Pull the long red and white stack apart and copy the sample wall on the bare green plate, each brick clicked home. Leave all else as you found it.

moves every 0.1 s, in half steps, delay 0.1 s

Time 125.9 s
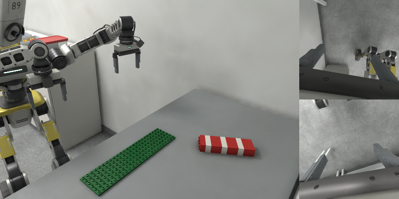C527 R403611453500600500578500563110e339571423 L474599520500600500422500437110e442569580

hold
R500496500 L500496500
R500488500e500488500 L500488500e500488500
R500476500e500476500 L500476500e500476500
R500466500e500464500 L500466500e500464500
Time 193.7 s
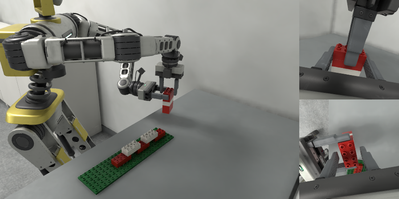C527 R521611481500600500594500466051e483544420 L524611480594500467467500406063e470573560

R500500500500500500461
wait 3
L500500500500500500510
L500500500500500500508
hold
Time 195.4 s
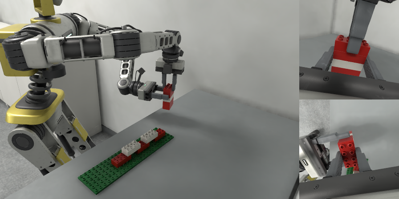C527 R521606481500600500594500466031e483542420 L524611480594500467467500406063e470573560

L499500498500500500490
L500500500500500500490
R500500500 L500500500500502500490
hold
hold
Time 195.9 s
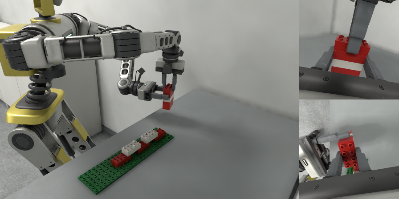C527 R521606481500600500594500466031e483542420 L524611480594500466466500406063e470573560

L500498500500500500500
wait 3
R500480500
R499460498
R490452487
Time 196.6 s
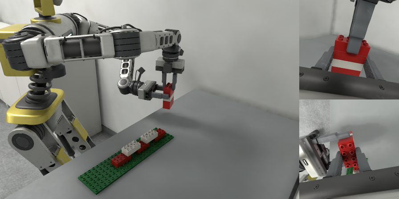C527 R521604481500600500594500466031e483542420 L524609480594499466466500406063e470573560

R478456471502500499500
R461486442500504500500 L502502499
R449510420500508500500
R444524410500512503500
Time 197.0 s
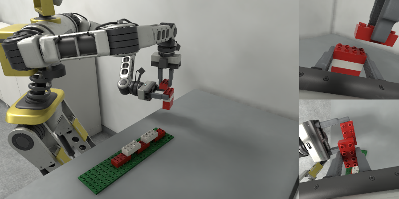C527 R515598472501600500593499464031e482537411 L524611480594500466466500406063e470573560

R441528409500512503500e474500399
R441530409498512501500e467498404
R442530411500510500500e462502411
R442532411501510502500
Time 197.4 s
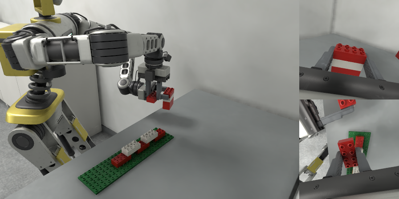C527 R503604453501600500590499456031e477536389 L524610480594500466466500406063e470573560

R442532411500512503500
R442532411498512501500
R442534411498510501500
R443536412500510500500
